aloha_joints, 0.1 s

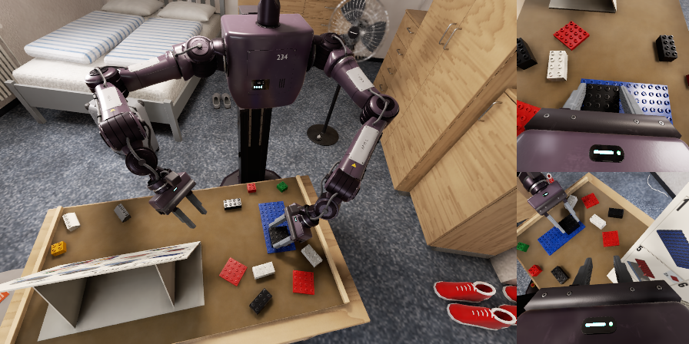R joints 58 76 -52 103 -62 11 -113, 545 -291 190, 41 49 -77, 76 -65 0, 39. L joints 77 19 -97 65 -44 23 -132, 572 -58 45, -2 -67 -74, -100 4 0, 62. Torso joints 731. Base. Camera 888 -214 781, -62 16 -77, 20 98 5
[1.341, 0.333, -1.687, 1.134, -0.775, 0.405, -2.307, 0.57, 1.016, 1.328, -0.916, 1.795, -1.078, 0.195, -1.977, 0.36, 0.731, 0.000, 0.000, 0.000]

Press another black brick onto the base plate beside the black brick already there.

[1.342, 0.326, -1.690, 1.126, -0.780, 0.407, -2.304, 0.48, 1.015, 1.330, -0.915, 1.798, -1.077, 0.196, -1.976, 0.36, 0.732, 0.000, 0.000, 0.000]
